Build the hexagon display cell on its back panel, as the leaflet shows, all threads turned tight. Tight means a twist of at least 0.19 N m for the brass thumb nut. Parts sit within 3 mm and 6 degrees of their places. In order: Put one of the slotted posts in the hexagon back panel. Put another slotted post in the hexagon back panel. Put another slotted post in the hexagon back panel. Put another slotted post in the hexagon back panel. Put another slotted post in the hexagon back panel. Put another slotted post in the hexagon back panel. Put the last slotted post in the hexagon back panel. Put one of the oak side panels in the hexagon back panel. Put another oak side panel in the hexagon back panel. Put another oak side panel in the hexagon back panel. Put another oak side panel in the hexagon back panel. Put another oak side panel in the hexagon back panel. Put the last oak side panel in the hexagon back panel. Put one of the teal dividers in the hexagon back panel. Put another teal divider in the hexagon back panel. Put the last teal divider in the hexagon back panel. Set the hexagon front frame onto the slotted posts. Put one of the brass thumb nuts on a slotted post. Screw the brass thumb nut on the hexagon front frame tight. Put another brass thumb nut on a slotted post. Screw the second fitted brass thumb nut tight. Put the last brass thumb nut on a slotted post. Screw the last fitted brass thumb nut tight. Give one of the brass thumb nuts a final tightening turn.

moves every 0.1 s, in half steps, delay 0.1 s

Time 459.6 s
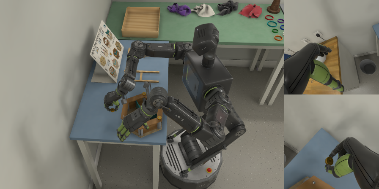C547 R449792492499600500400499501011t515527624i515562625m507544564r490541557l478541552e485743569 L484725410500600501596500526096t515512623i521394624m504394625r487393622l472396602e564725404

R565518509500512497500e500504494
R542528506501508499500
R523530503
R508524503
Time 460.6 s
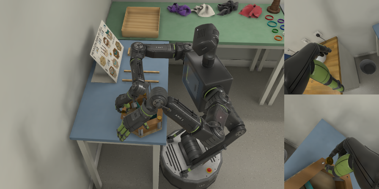C547 R462799493500600500400500508011t515527624i515562625m507545563r490542556l478541551e485745569 L484725411500600500596500526096t515512623i521394624m504394625r487393622l472396602e564725405

R501508501
R501510501
R501508504
R501508504
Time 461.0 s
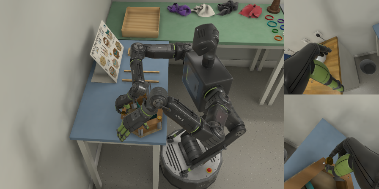C547 R461801493500600500400500508011t515527624i515562625m507545563r490542556l478541551e485746568 L484725411500600500596500526096t515512623i521394624m504394625r487393622l472396602e564725405

R501510501
R501510501
R501506501
R501504501
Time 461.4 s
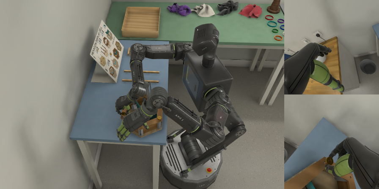C547 R461803493500600500400500508011t515527624i515562625m507545563r490542556l478541551e485748568 L484725411500600500596500526096t515512623i521394624m504394625r487393622l472396602e564725405

R501506501
R501508504
R501506504
R503506503
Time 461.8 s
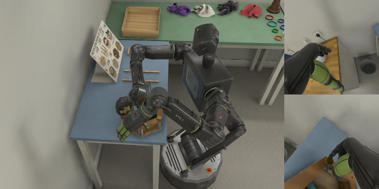C547 R461805493500600500400500508011t515527624i515562625m507545563r490542556l478541551e484749568 L484725411500600500596500526096t515512623i521394624m504394625r487393622l472396602e564725405

R501506501
R501504501
hold
hold
